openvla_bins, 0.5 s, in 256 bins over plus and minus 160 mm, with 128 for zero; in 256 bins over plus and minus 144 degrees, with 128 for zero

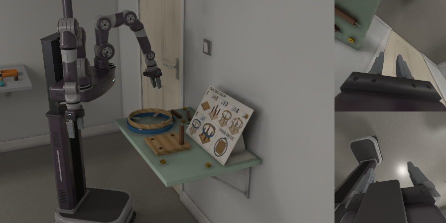R -444 95 1988, 1 93 37, -21 37 -91, 94. L -67 -167 2678, 21 86 47, -75 -16 64, 35. Base. Camera 972, -1 -93 -37

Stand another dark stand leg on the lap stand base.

128 128 128 128 128 128 255 157 148 99 118 114 126 95 128 128 128
